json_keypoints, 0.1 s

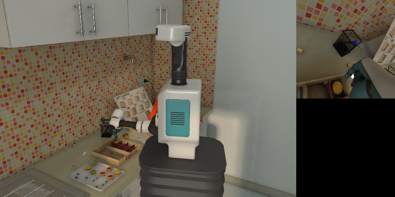R 484 -564 74, 0 0 -100, 45 -89 0, 29, tips 15 16 124, 15 78 125, 6 43 74, -10 40 65, -22 39 59. Base. Camera -94 1020 860, 20 -94 -29, -98 -20 -2
{"arm": {"points": [483.9, -564.4, 193.6, 472.9, -542.3, 73.6, 494.9, -586.5, 73.6], "thumb": [14.9, 16.2, 124.2], "index": [14.9, 77.7, 125.4], "middle": [6.5, 43.4, 73.8], "ring": [-9.6, 40.0, 65.2], "little": [-21.6, 39.3, 58.7]}, "base": [0.0, 0.0, 0.000]}

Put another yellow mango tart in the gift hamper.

{"arm": {"points": [492.2, -516.4, 204.4, 477.7, -495.5, 84.5, 506.2, -536.0, 84.2], "thumb": [14.7, 15.8, 124.2], "index": [15.0, 77.9, 125.4], "middle": [6.5, 43.5, 73.8], "ring": [-9.6, 40.0, 65.3], "little": [-21.1, 39.4, 59.1]}, "base": [0.0, 0.1, 0.000]}
